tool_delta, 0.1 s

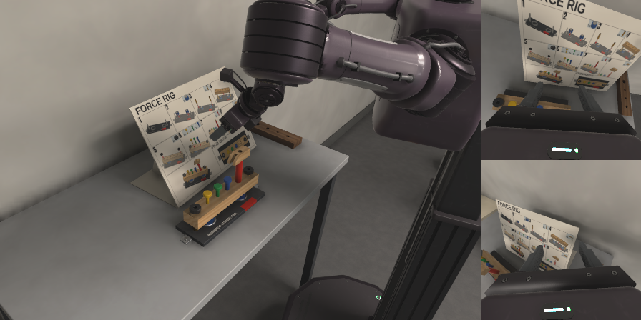R 62 365 1138, -82 57 2, 3 0 100, 70. L -20 456 830, -47 76 46, 54 -17 83, 70. Base. Camera 684, 3 55 83, 100 -5 0

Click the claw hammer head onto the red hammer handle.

R500500500 L506499500491507516500 B500500500
